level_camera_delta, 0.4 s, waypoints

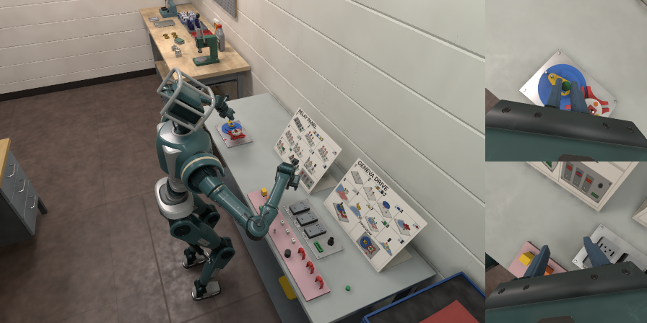R 218 1166 1130, 15 91 40, 94 0 -34, 66. L -83 1163 1739, 34 83 44, 78 1 -62, 17. Base. Camera 1270, -1 66 75, 100 1 0

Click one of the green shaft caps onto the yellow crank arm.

R500500500500499499500 L500505500500500500483 B500500500
